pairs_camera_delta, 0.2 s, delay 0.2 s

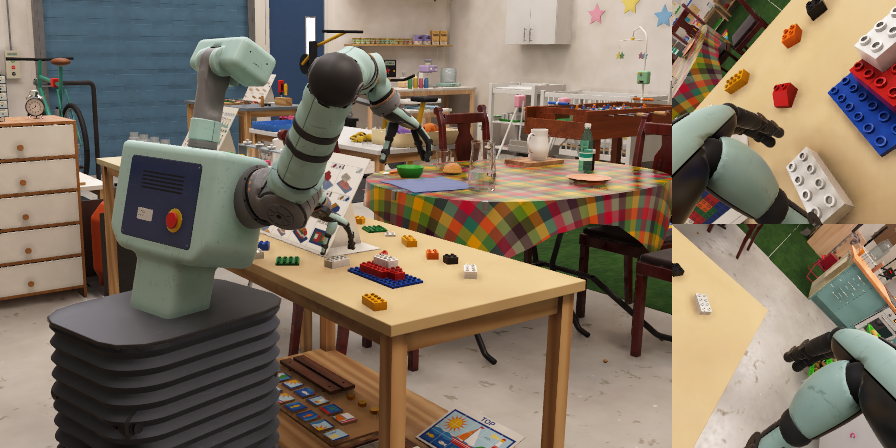R 144 -140 1712, 0 98 21, 91 -8 40, 81, tips 13 -10 103, 18 89 104, 3 90 105. L 5 66 2155, -1 98 20, -75 13 -64, 81, tips 12 11 103, 18 -89 104, 4 -90 105. Base. Camera 563, 0 -98 -21

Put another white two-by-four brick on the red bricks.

R: position x=+0 y=+0 z=+0 thumb thumb_x=+0 thumb_y=+0 thumb_z=+0 index index_x=+0 index_y=+0 index_z=+0 | L: position x=-1 y=+22 z=+4 rotation rx=+0.5 ry=-0.4 rz=-0.5 grip=-17 thumb thumb_x=+0 thumb_y=-14 thumb_z=+1 index index_x=+0 index_y=+15 index_z=+1 middle middle_x=+0 middle_y=+10 middle_z=+0
